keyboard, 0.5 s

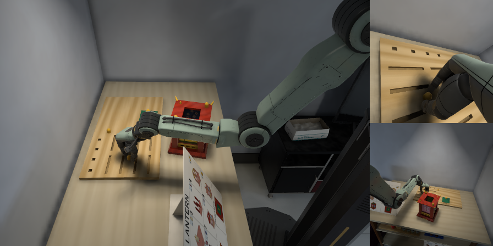R -202 808 712, 1 100 -1, -77 1 64, 10, tips 19 35 149, 21 75 151, 8 52 90, -13 49 80. Base. Camera 846, 2 66 75, 100 -3 0

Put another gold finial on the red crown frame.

> r1 x10 thumb 0 6 -1 index 1 -8 -1 middle 1 0 -2 ring 0 0 -1
